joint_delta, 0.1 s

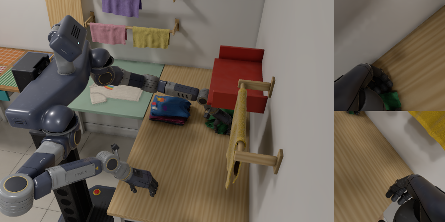R joints 86 99 -103 133 64 -43 39, 368 -230 952, 0 0 -100, 94 35 0, 46, tips 15 17 124, 21 77 126, 4 78 125, -13 78 122, -28 80 109. L joints 38 59 -68 52 49 -49 7, 678 301 815, 0 0 -100, -100 5 0, 44, tips 16 -18 124, 21 -77 125, 4 -77 125, -13 -77 121, -28 -79 109. Torso joints 568. Base. Camera 591 -945 1982, -13 75 -64, 99 17 0

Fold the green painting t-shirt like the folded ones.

R498500500499501499501499t500500500i500500500m500500500r500500500l500500500 L498498500495500504497501t497501500i500500500m500500500r500500500l500500500 B500500500
